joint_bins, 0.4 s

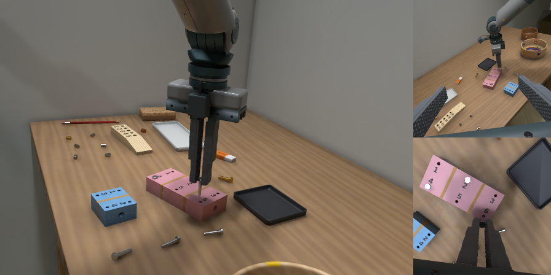R joints -53 129 18 79 -55 58 3, 609 -578 86, -1 0 -100, 0 -100 0, 11. L joints 129 25 -118 105 -22 15 -44, 602 -125 414, 20 -86 -47, -98 -19 -7, 128. Torso joints 657. Camera 11 -798 392, 89 32 -34, 36 -93 7

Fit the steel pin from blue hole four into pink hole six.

126 128 128 127 128 127 127 0 128 128 128 128 128 128 128 255 128
